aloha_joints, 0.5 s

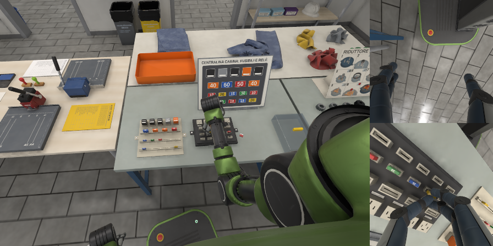R joints 10 8 97 -22 -89 -130, 505 -317 854, -12 19 -97, -43 87 23, 0, tips 0 -5 143, 12 7 146, -12 -1 143. L joints 10 -38 111 -12 -108 -16, 129 253 720, 4 2 -100, -99 11 -4, 126, tips 0 75 145, 12 -74 147, -12 -74 147. Torso joints 662. Base. Head -21 56. Camera 97 -25 1655, 52 -20 -83, -35 -94 0
[0.176, -0.668, 1.929, -0.207, -1.891, -0.280, 1.00, 0.000, 0.075, 0.145, 0.012, -0.074, 0.147, -0.012, -0.074, 0.147, 0.181, 0.136, 1.690, -0.385, -1.550, -2.268, 0.00, 0.000, -0.005, 0.143, 0.012, 0.007, 0.146, -0.012, -0.001, 0.143, 0.662, 0.000, 0.000, 0.000, -0.360, 0.981]

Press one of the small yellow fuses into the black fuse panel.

[0.173, -0.667, 1.929, -0.206, -1.893, -0.278, 1.00, 0.000, 0.075, 0.145, 0.012, -0.074, 0.147, -0.012, -0.074, 0.147, 0.184, 0.131, 1.666, -0.384, -1.523, -2.260, 0.00, 0.000, 0.016, 0.131, 0.012, -0.018, 0.133, -0.012, -0.014, 0.136, 0.662, 0.000, 0.000, 0.000, -0.362, 0.982]
